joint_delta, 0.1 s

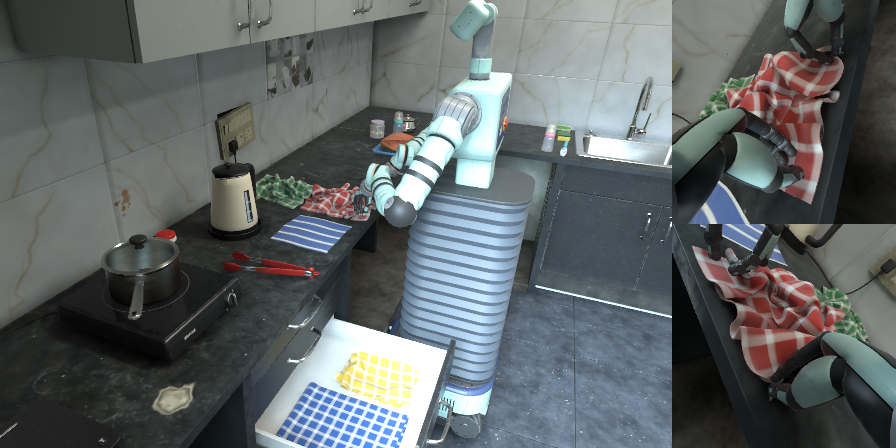R joints 33 36 -73 117 30 -82 86, 332 -46 832, 0 0 -100, 90 44 0, 0, tips 13 35 103, 17 46 105, 4 46 104. L joints 15 43 -51 122 37 -70 51, 333 113 844, 1 -1 -100, -82 58 -1, 11, tips 12 -28 104, 18 -51 105, 3 -51 105. Torso joints 333. Base. Camera -199 1626 1597, 34 -82 -45, -92 -40 2

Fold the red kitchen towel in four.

R500500499498499502500500t504525486i500481491m500493497 L495509499504490523486505t500504500i500497500m500496500 B500500500
